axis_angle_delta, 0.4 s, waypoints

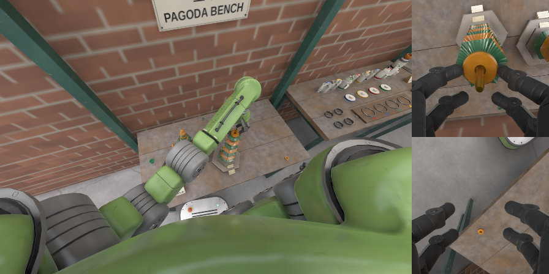R 167 -504 318, 0 0 -100, 58 81 0, 57, tips 18 -37 146, 18 36 147, -18 36 146, -18 -36 147. L 438 -205 370, 0 -1 -100, 0 100 -1, 39, tips 18 27 146, 18 -28 146, -18 -22 145, -18 22 145. Base. Camera 96 -11 952, 48 -7 -87, -15 -99 0

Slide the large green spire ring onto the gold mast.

right position: 0.0 0.0 0.0; gripper: 5.7; index: 0.0 0.0 0.0; middle: 0.0 0.1 0.0; ring: 0.0 -0.1 0.0
left position: 0.4 0.3 5.8; gripper: 5.3; thumb: 0.0 0.8 0.0; index: 0.0 -0.7 0.0; middle: 0.0 -1.2 0.1; ring: 0.0 1.2 0.1
base: 0.0 0.0 0.0
